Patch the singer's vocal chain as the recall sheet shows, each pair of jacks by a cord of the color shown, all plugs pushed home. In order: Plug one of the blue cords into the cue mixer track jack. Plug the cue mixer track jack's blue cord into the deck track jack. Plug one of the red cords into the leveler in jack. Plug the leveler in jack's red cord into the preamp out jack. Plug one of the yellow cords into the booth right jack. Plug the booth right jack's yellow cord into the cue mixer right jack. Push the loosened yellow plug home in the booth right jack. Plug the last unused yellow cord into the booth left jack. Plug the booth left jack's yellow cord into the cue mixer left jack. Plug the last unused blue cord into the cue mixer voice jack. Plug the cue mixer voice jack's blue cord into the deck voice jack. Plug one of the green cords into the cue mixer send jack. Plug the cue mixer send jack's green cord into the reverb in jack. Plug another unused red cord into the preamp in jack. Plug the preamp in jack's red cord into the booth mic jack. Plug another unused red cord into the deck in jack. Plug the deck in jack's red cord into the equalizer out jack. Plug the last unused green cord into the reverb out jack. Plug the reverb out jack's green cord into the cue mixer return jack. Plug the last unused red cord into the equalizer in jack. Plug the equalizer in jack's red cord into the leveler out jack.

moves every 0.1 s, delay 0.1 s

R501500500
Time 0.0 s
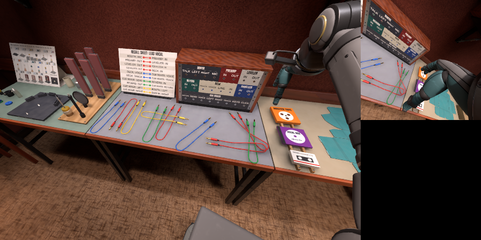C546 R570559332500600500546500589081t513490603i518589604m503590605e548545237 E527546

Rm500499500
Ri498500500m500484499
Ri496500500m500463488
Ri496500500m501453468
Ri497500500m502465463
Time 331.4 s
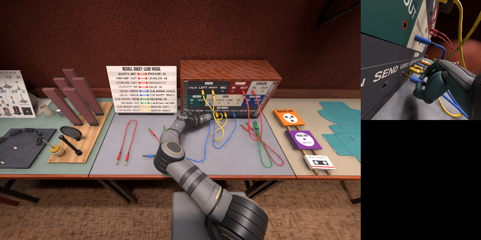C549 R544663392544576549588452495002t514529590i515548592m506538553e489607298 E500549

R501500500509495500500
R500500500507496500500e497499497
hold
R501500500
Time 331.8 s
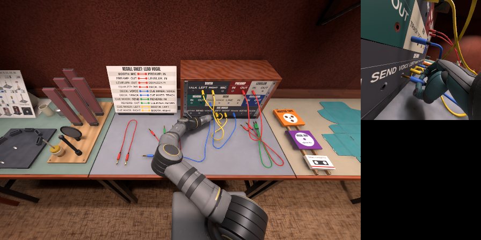C549 R544663392541570558588453495002t514529590i515548592m506538553e487607296 E500549

hold
hold
hold
hold
hold
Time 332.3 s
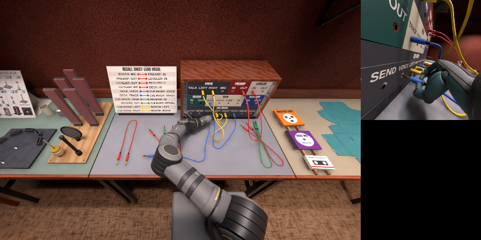C549 R544664392541569559588453495002t514529590i515548592m506538553e487607296 E500549

Rt503517491i504484490
R501499500t504521487i505481486
R501499501t504521486i505480485
R501499502t504522486
R501499505
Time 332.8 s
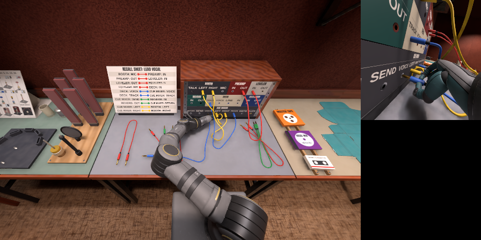C549 R544664392541569559588453495002t514529590i515548592m506538553e487607296 E500549

R501499508t503518489i504483488
R501500512t502515492i503486491m500500499
R501500515t502512494i503488493
R501500517t502514492i503486491
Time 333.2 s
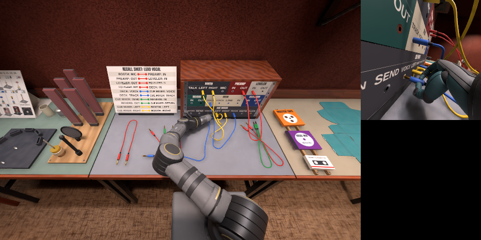C549 R544664394541569559588453495002t514529591i515548592m506538552e488608298 E500549

R501500518t503516491i504484490
R501500518t504518489i504482488m500500501
R501500516t504520488i504481486
R502500515t505522486i505479484
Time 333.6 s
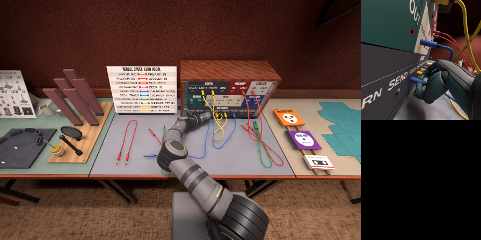C549 R544664399541569559588452495002t513529590i515548592m506538552e492608302 E500549

R502500514t506522487
R502501513
hold
R502501511
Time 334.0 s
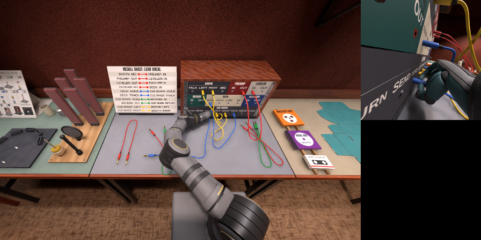C549 R544663401541569559588453494001t509529589i515548592m506538553e494608304 E500549

hold
hold
R502501506e503496502
R502501502
R502501500
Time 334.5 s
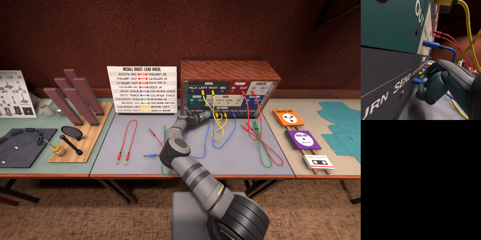C549 R544663401541569560588453494001t508530589i515548592m506538553e494608304 E500549

R502501498
R502501498
R502501498
hold
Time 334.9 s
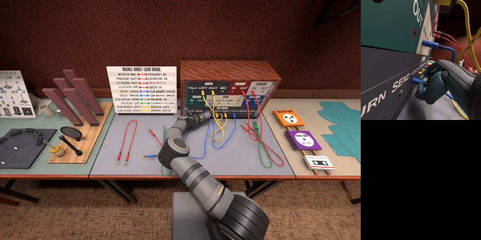C549 R543663399541569560588453495001t510529590i515548593m506538553e493607302 E500549

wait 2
Rt503512495i502488493
Rt499500500i500499500
Rt500499500i500501500
Rt500498500i500502500
Rt500498500i499502500
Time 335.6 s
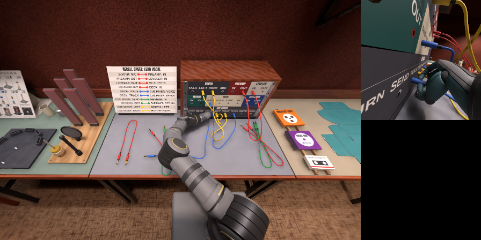C549 R543663399541569560588453495003t510528590i516549593m506538553e493607302 E500549

Rt500497500i499503500
Rt500491501i498510498m500499503
R501500500t502491501i499508498m500498506
Rt503496500i499505499m500498506
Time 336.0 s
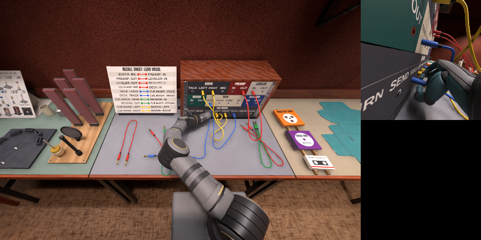C549 R544664398541569559588453495010t510524590i515553593m506538553e492607302 E500549

Rt503501500i500501500m500500505
Rm500501505
Rt501502500i500499500m499501504
Rt501501500
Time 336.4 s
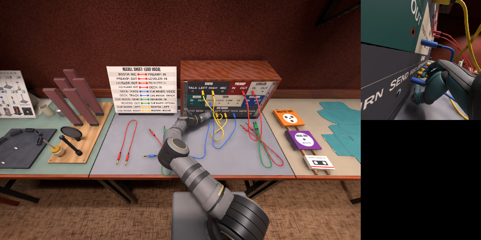C549 R544664398541569560588453495015t513520591i514558592m506536560e492607302 E500549

Rm499501504
R501499500m500501504
R500498499m500501505
R499494496
R496490492
R493485484m500501500
